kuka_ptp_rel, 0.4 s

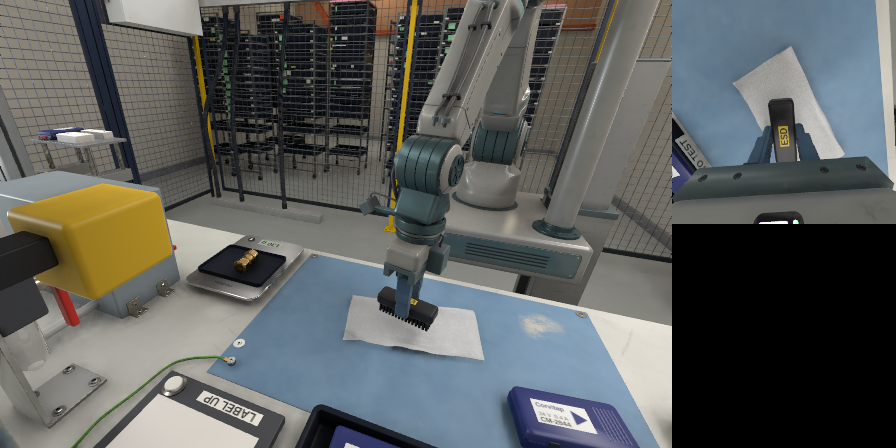R joints -79 36 -5 108 5 36 85, 191 473 59, 0 0 -100, -25 -97 0, 31. Torso joints 545. Camera 167 887 379, 31 -85 -42, -94 -35 2

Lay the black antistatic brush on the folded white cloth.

PTP_REL {A1 0.90, A2 -0.24, A3 2.24, A4 2.48, A5 -1.91, A6 -2.27, A7 -6.04}
GRIP(21.1)
